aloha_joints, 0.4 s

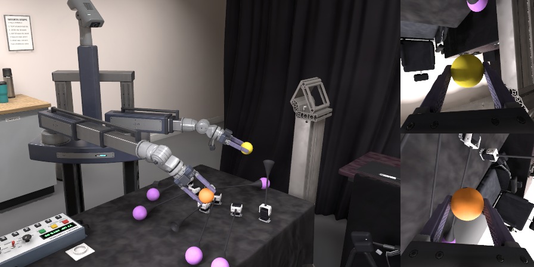R joints -48 169 199 32 -54 42, 579 575 156, 7 72 -69, 5 69 73, 58. L joints 75 2 25 1 -24 -1, 217 794 223, 24 88 -40, -97 26 0, 58. Torso joints 551. Camera 1839 473 793, -96 6 -29, 5 100 1
[1.310, 0.002, 0.025, 0.011, -0.415, -0.011, 0.73, -0.839, 0.169, 0.199, 0.563, -0.948, 0.735, 0.73, 0.551]

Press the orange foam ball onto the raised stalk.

[1.310, 0.002, 0.025, 0.012, -0.415, -0.011, 0.60, -0.886, 0.170, 0.200, 0.661, -0.774, 0.442, 0.60, 0.551]
